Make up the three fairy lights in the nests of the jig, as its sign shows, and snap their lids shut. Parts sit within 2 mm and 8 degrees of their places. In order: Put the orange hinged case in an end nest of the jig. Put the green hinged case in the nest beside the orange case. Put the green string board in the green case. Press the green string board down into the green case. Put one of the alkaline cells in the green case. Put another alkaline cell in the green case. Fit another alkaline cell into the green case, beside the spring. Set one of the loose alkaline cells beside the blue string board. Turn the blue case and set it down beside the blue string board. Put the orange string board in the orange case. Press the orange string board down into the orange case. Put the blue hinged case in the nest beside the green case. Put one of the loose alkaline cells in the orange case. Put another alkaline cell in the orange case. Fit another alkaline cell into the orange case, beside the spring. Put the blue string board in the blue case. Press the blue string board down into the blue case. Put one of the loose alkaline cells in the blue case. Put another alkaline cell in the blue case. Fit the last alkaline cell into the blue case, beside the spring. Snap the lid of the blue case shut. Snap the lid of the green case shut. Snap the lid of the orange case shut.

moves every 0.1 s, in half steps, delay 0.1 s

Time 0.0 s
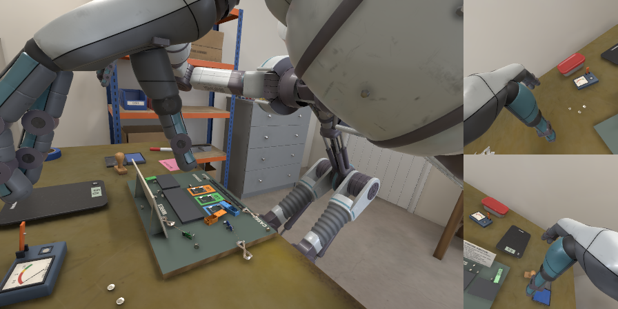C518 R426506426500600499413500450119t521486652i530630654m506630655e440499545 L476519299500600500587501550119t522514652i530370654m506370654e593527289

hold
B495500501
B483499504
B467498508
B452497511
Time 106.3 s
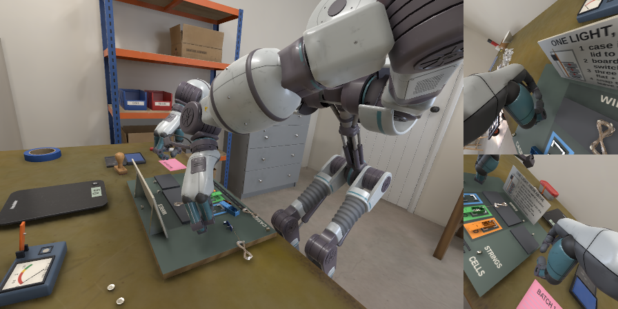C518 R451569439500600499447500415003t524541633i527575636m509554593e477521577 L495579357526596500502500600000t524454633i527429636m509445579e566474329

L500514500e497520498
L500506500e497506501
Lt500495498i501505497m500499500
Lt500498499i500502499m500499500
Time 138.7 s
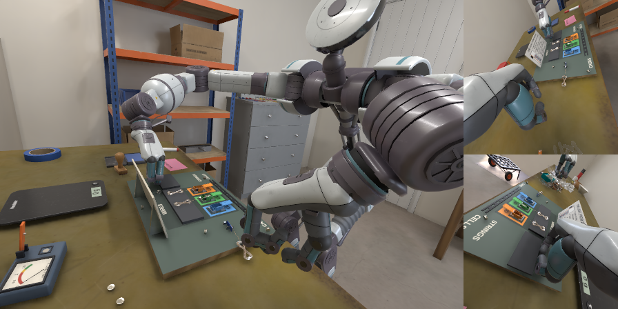C518 R447581413501600500550500413000t524547633i527569636m508554593e459499539 L525560317499600500589500454003t524458633i527424636m509446593e658494307

Rt499500500i500499500
Rt500502498i500498498m500500499
Rt501504497i501495497m500500496
Rt501507496i501494496
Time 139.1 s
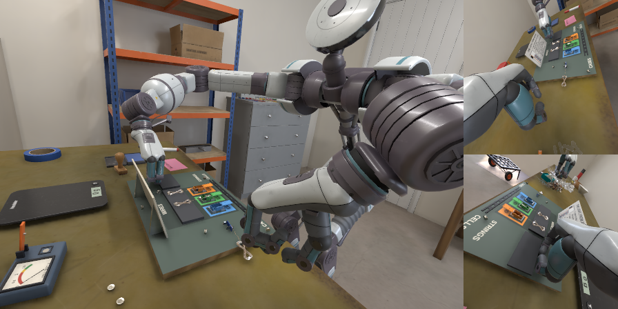C518 R447581413501600500550500413000t524547633i528567636m508554593e459499539 L525560317499600500589500454003t524458633i527424636m509446593e658494307

Rm500500496
R503492499500498500500t501507497i501493497m500500496
R504478500500496500500m500500496
R515472498500482500500m500500496e498488492
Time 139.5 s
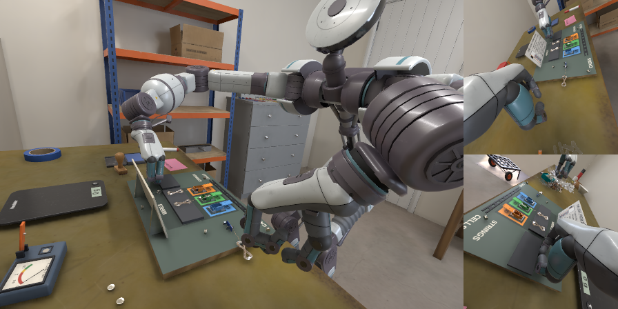C518 R447580413501600500550500414000t524547633i528567636m509554587e459499539 L525560317499600500589500454003t524458633i527424636m509446593e658494307

R531478496500462500500e496494476
R552488492500440500500i501493496m500500496e492506455
R567492490500420500500e490510435
R579496490501408498500m500500496e489510418
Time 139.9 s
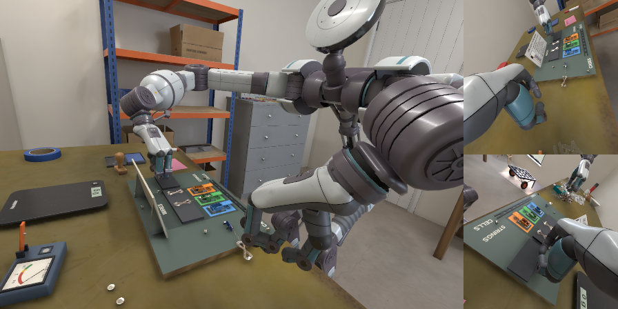C518 R455576412500600499574499433000t524547633i527567636m509554583e458499531 L525560317499600500589500454003t524458633i527424636m509446593e658493307

R583494490503404499500
R583496490503402499500m500501498
R582494492503402499500
R577496493503410499500
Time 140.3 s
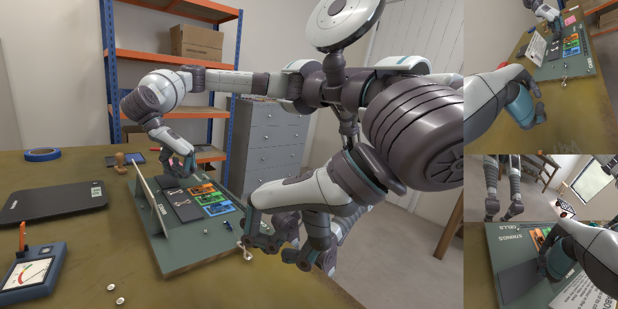C518 R471575410500600498600500494000t524547633i527567636m509555579e457500514 L525560317500600500589500454003t524458633i527424636m509446593e658493307

R567498494503422499500e503492419
R550506495503442499500
R528518496503466499500
R513520498
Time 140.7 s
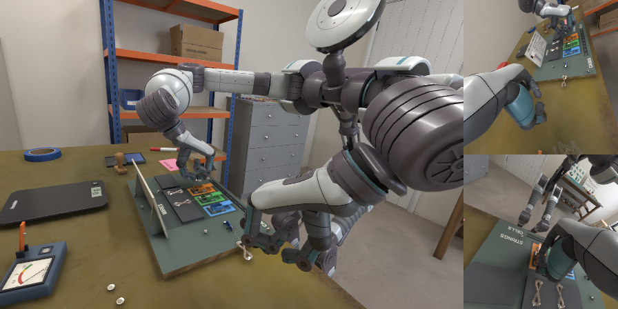C518 R483575409500600499591500541000t524547633i527567636m509555579e457499502 L525560317500600500589500454003t524458633i527424636m509446593e658494307

R502514501
R500504500500498500500
hold
R503500499500500500500
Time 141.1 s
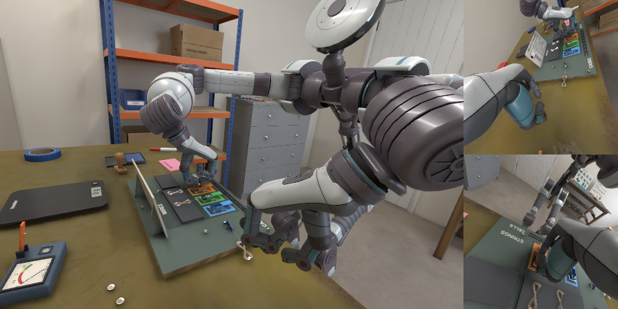C518 R484577409501600500589500545000t524547633i527567636m509555579e457500501 L525560317499600500589500454003t524458633i527424636m509446593e658494307

hold
R501506498500502500500
R502508497499502502500
R504512498496502507500
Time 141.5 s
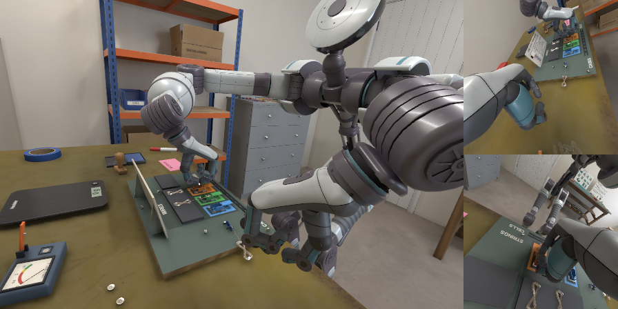C518 R484578409501600500590500544000t524547633i527567636m509555579e457501501 L525560317499600500589500454003t524458633i527424636m509446593e658494307

R503508499495500509500
R500504500
R497500501
R497502501
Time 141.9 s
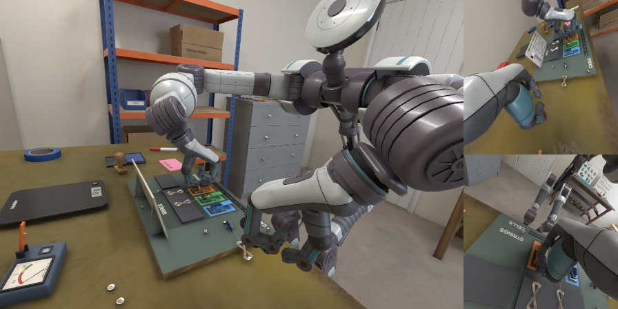C518 R485579409497600497590504544000t524547633i527567636m509555579e457500502 L525560317499600500589500454003t524458633i527424636m509446593e658494307

Rt501504498i501497498
Rt500501500i500499500
Rt500499500i500501500
hold
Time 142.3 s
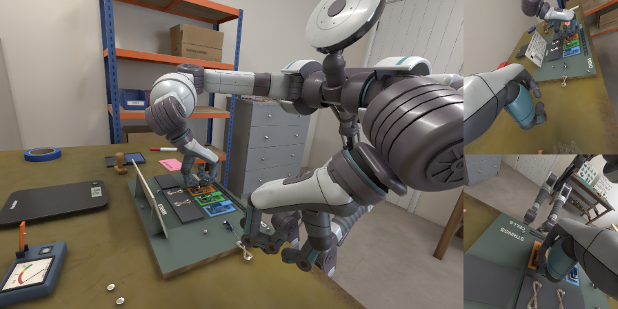C518 R484580409497600497590504544000t524547634i528567636m509555579e457501502 L525560317499600500589500454003t524458633i527424636m509446593e658494307

Rt500498500i500502500
Rt500497500i499504500m500500502
Rt500494500i499509500m500499505
Ri499509499m500500507
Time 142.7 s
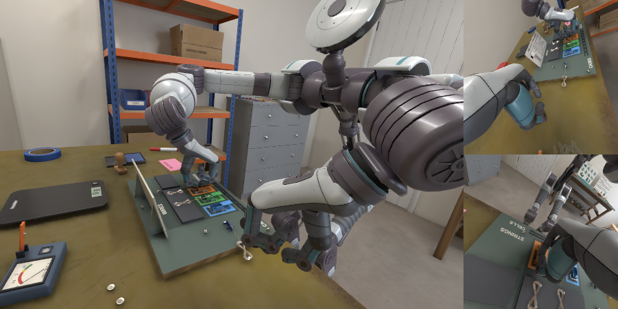C518 R484580409497600497590504544000t523544634i527570636m509555580e457501502 L525560317499600500589500454003t524458633i527424636m509446593e658494307

Rt500498500i499508499m500500508
Rt501500500i500502500m500500507
Ri500499500m500500506
Ri500497500m500500504
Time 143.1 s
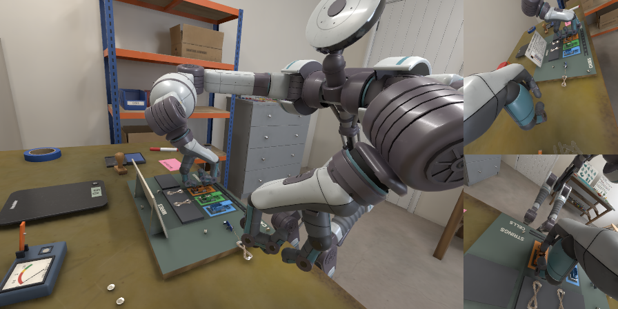C518 R484580409497600497590504544005t524541634i526578635m509554590e457501502 L525560317499600500589500454003t524458633i527424636m509446593e658494307

hold
hold
R500486500500498500500
R501472503500494500500
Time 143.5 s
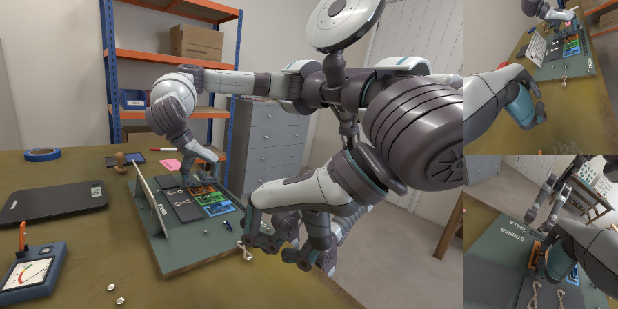C518 R484579409497600497590504544003t524541634i527575635m509554592e457500502 L525560317499600500589500454003t524458633i527424636m509446593e658494307

R503472514500478500500
R507482528503458499500
R509488546504434500500e502480489
R510490556506418499500e502468489
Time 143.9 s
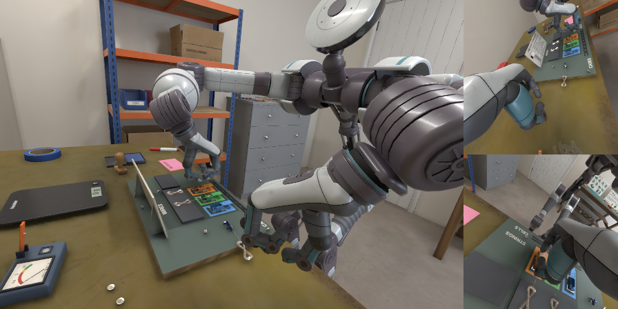C518 R485575414498600497575504566003t524541634i527575635m509554592e457497501 L525560317499600500589500454003t524458633i527424636m509446593e658494307

R512490561506408499500e506428483
R513492562506408499500e508410486
R510490556506418499500e512406488
R508498547506434499500e510430495
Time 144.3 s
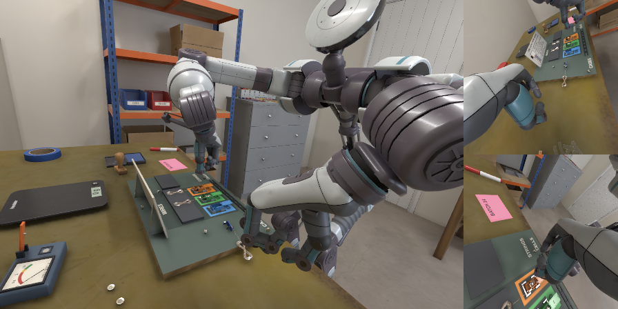C518 R488573426500600498522502597003t524541634i527575635m509554592e459482500 L525560317499600500589500454003t524458633i527424636m509446593e658494307

R504510531503456499500e506464494
R501522517503478499500e501492498
R500520507503492499500
hold
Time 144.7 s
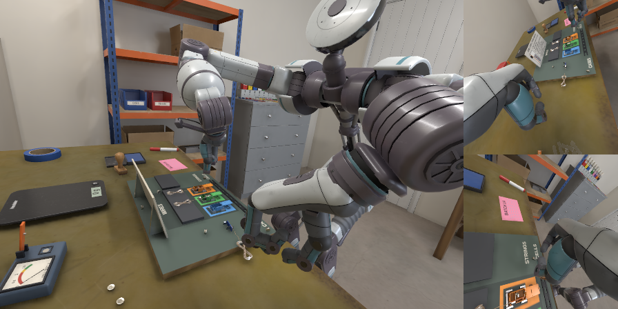C518 R488576431501600500502500600003t524541634i527575635m509554592e459478499 L525560317499600500589500454003t524458633i527424636m509446593e658494307

hold
hold
R502500501500488500500
R502502501500480500500
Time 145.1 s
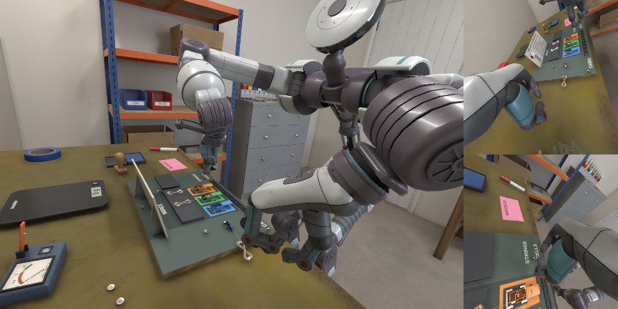C518 R488576431501600500499500600003t524541634i527575635m509554592e459478499 L525560317499600500589500454003t524458633i527424636m509446593e658494307

R502502501500482500500
hold
R500500500
hold
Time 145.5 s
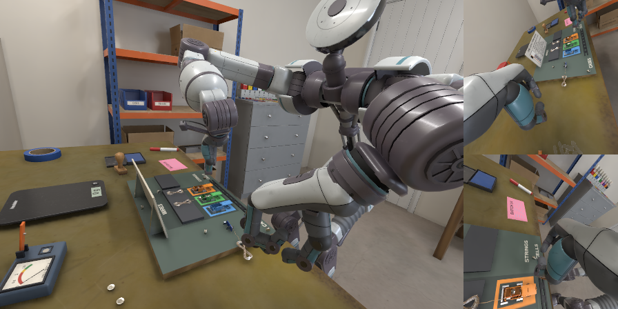C518 R489576431501600500491500600003t524541634i527575635m509554592e459478498 L525560317499600500589500454003t524458633i527424636m509446593e658494307

R498502499500502500500
R494512499500508500500
R489524498500514500500
R489528498500514500500
R491524499500508500500
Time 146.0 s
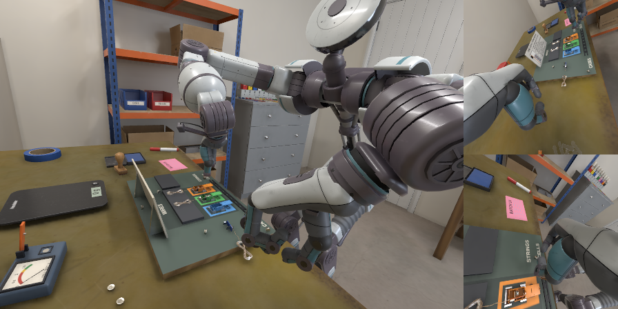C518 R487579431501600500497500600003t524541634i527575635m509554592e459481498 L525560317499600500589500454003t524458633i527424636m509446593e658494307

R496512500
R500504500
hold
Rt500503499i501497500
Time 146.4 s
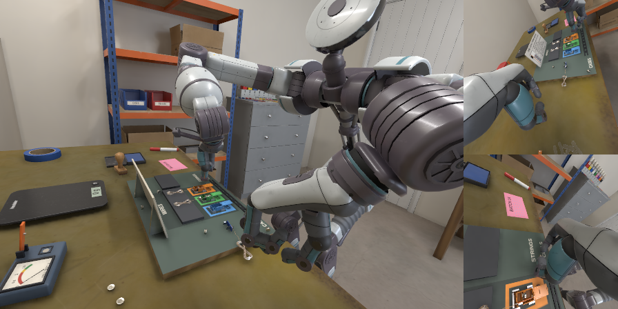C518 R487581430501600500499500600003t524541634i527575635m509554592e459482498 L525560317499600500589500454003t524458633i527424636m509446593e658494307

Rt500504499i501495500
Rt500504500
Rt500503500i500495500
Rt500503500i500495500
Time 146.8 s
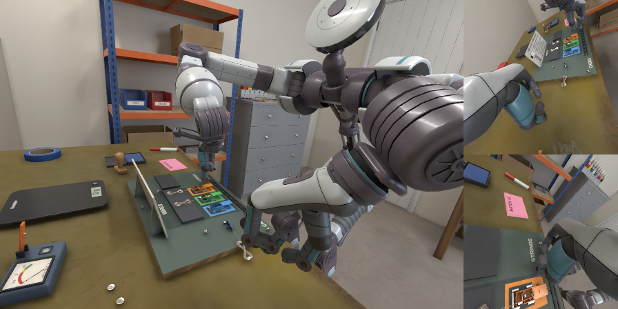C518 R487582430501600500499500600000t524545633i527571635m509554592e459482498 L525560317499600500589500454003t524458633i527424636m509446593e658494307

Rt499503500i500495500
Rt500504500
Rt500499500i500499500
Rt501502498i501497498m500500499
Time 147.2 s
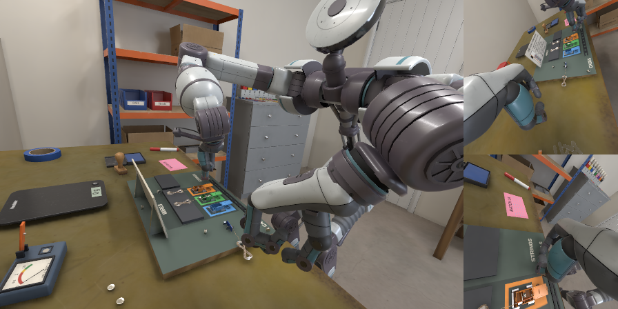C518 R487581430501600500499500600000t524547634i527567636m509554592e459482498 L525560317499600500589500454003t524458633i527424636m509446593e658494307

Rt501504497i501495497m500499496
Rt501506496i501494496
Rm500500496
Rt501507497i501493497m500500496
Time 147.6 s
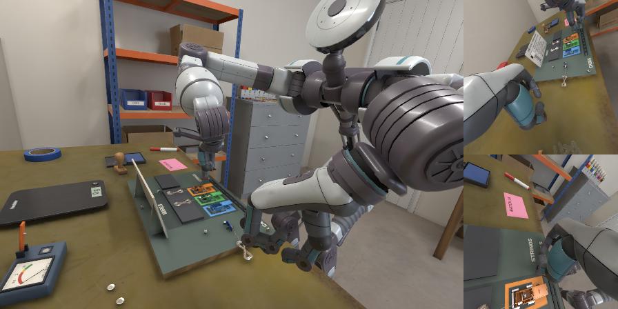C518 R487582430501600500499500600000t524546633i528567635m509554589e459482498 L525560317499600500589500454003t524458633i527424636m509446593e658494307

Rm500500496
Rm500500496
hold
Ri501494496m500500496
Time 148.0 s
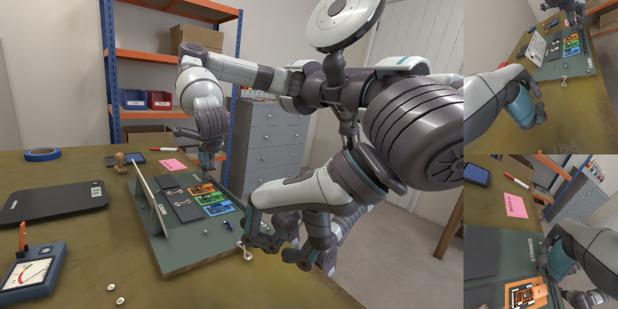C518 R487581430501600500499500600000t524546633i528566636m509554584e459482498 L525560317499600500589500454003t524458633i527424636m509446593e658494307

R500494500
R499478497500496500500
R500472493500478500500m500501498
R501478484500452500500e507472481
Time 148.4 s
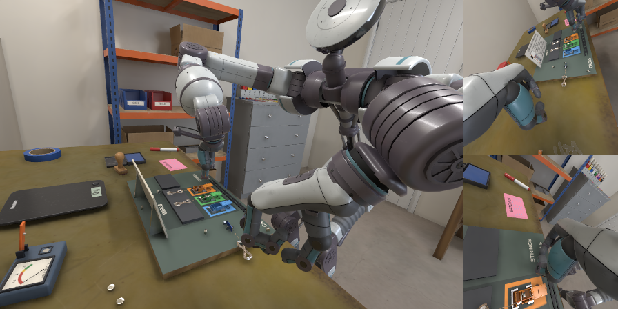C518 R487579430501600500497500600000t524546633i528566636m509554581e459480498 L525560317499600500589500454003t524458633i527424636m509446593e658494307

R499488476500428500500e510468473
R497492470500412500500e509470477
R497494467499402502500e508472486
R497494467499400502500e507468500 Le500504500
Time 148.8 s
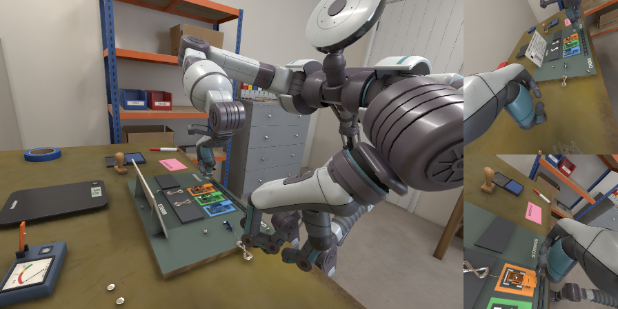C518 R486577425501600501448500585000t524546633i528566636m509555579e461474494 L525560317499600500589500454003t524458633i527424636m509446593e658493307

R495494466497400501500e507464516
R497498467500400500500e503472530
R494492464497400501500e501468548
R496494465497400501500e499474558
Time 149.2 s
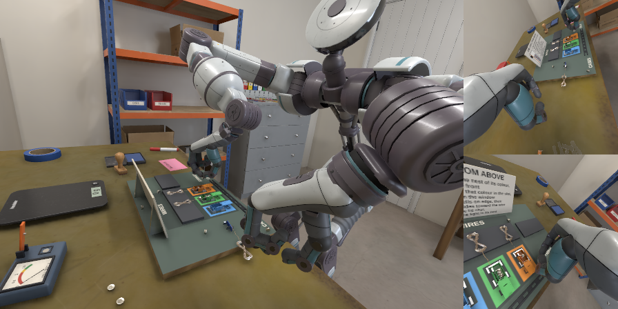C518 R485576418500600501405500531000t524546633i528566636m509555579e462467498 L525560317499600500589500454003t524458633i527424636m509446593e658494307

R497496467498404499500e490502581
R497496470498412499500e487524590
R496506476497432498500e490530574
R497518486496458500500
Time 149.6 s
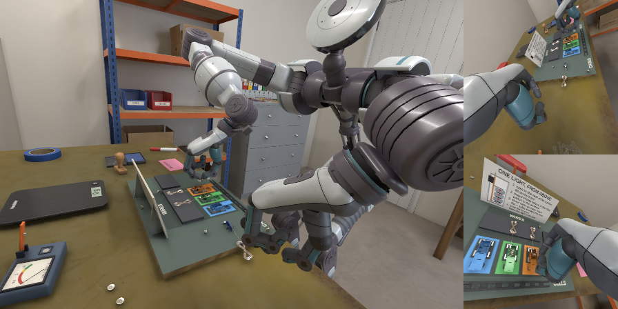C518 R484575412500600502405501468000t524546633i528566636m509555579e460469512 L525560317499600500589500454003t524458633i527424636m509446593e658494307

R499522494496482500500
R499514497
R498504499498500499500
hold
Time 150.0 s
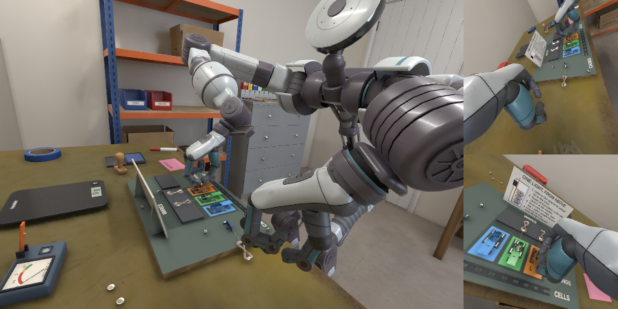C518 R484578410500600500410500456000t524546633i528566636m509555579e460471514 L525560317499600500589500454003t524458633i527424636m509446593e658494307

hold
R500504500497502505500
R500508500495504509500
R502510501493504512500
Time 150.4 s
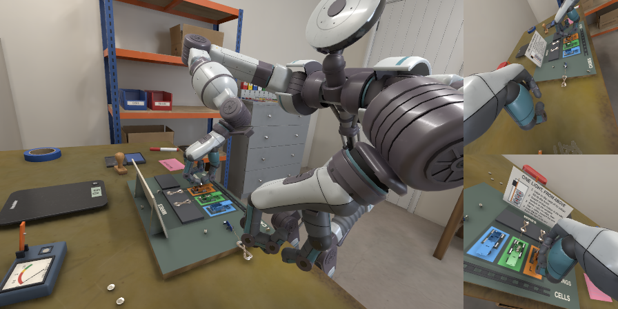C518 R484578410498600499410498456000t524546633i528566636m509555579e460472513 L525560317499600500589500454003t524458633i527424636m509446593e658494307

R502510501493502512500
hold
R498504499
hold
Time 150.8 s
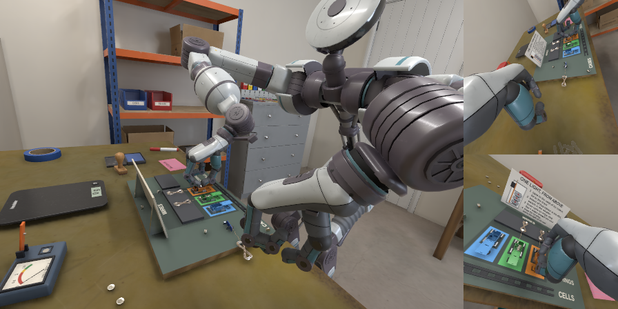C518 R484580410492600495410491458000t524546633i528566636m509555579e459475512 L525560317499600500589500454003t524458633i527424636m509446593e658494307

Rt501506497i501495497m500501499
Rt500502499i500498499m500500499
Rt500499500i500501500m500499500
Rm500499501
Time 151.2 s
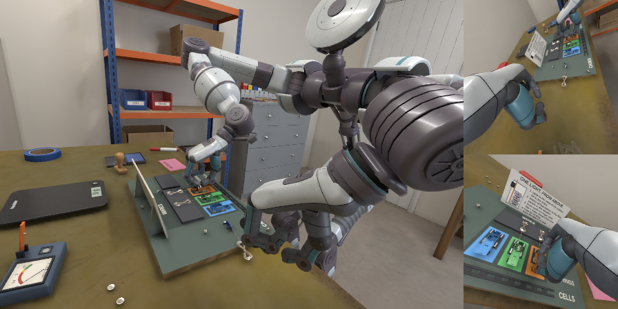C518 R484580410492600495410491458000t524546633i528566636m509555579e459475512 L525560317499600500589500454003t524458633i527424636m509446593e658494307

Rt500498500i500502500
Rt500497500i499505500m500500504
Rt500494500i499508500m500500507
Rt500496500m500499509
